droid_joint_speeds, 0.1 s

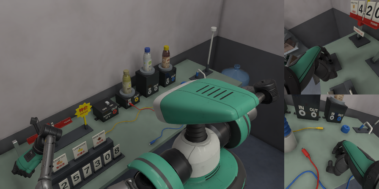R joints 64 101 -85 103 -118 22 -114, 444 -533 5, 19 25 -95, 81 -58 1, 15, tips 17 26 107, 17 68 108, 6 44 73, -10 41 62, -21 39 59. L joints 95 74 -81 107 51 -103 123, 518 444 182, 29 0 -96, 1 -100 0, 14, tips 18 -26 106, 17 -68 108, 6 -43 74, -10 -40 66, -21 -39 60. Torso joints 231. Base. Camera -269 542 1012, 60 -55 -58, -68 -73 -1

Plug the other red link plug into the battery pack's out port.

[0.00, 0.00, 0.00, 0.00, 0.00, 0.00, 0.00, 0.85, 0.000, 0.000, 0.000, 0.000, 0.000, 0.000, 0.000, 0.000, 0.000, 0.000, 0.000, 0.000, 0.000, 0.000, 0.000, 0.00, 0.00, 0.00, 0.00, 0.00, 0.00, 0.00, 0.84, 0.000, 0.000, 0.000, 0.000, 0.000, 0.000, 0.000, 0.000, 0.000, 0.000, 0.000, 0.000, 0.000, 0.000, 0.000, 0.000, 0.000, 0.000, 0.00]
